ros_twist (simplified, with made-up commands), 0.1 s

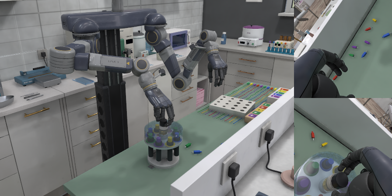R 537 -115 186, 0 -1 -100, 99 13 0, 40, tips 15 19 124, 24 74 126, 6 74 126, -10 40 66, -21 39 60. L 462 280 247, 0 0 -100, -94 34 0, 46, tips 15 -16 125, 24 -77 126, 6 -77 126, -10 -40 66, -21 -39 60. Base. Camera 1278 -729 677, -75 54 -38, 59 80 -2

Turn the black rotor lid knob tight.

right_twist: {linear: {x: -0.004, y: 0.002, z: 0.000}, angular: {x: 0.00, y: 0.04, z: 1.48}}
right_gripper: {position: 0.039}
right_thumb: {thumb_x: 0.000, thumb_y: 0.000, thumb_z: 0.000}
right_index: {index_x: 0.000, index_y: 0.000, index_z: 0.000}
right_middle: {middle_x: 0.000, middle_y: 0.000, middle_z: 0.000}
right_ring: {ring_x: 0.000, ring_y: 0.000, ring_z: 0.000}
right_little: {little_x: 0.000, little_y: 0.000, little_z: 0.000}
left_twist: {linear: {x: 0.000, y: 0.000, z: 0.000}, angular: {x: 0.00, y: 0.00, z: 0.00}}
left_gripper: {position: 0.047}
left_thumb: {thumb_x: 0.000, thumb_y: 0.000, thumb_z: 0.000}
left_index: {index_x: 0.000, index_y: 0.000, index_z: 0.000}
left_middle: {middle_x: 0.000, middle_y: 0.000, middle_z: 0.000}
left_ring: {ring_x: 0.000, ring_y: 0.000, ring_z: 0.000}
left_little: {little_x: 0.000, little_y: 0.000, little_z: 0.000}
cmd_vel: {linear: {x: 0.000, y: 0.000}, angular: {z: 0.00}}
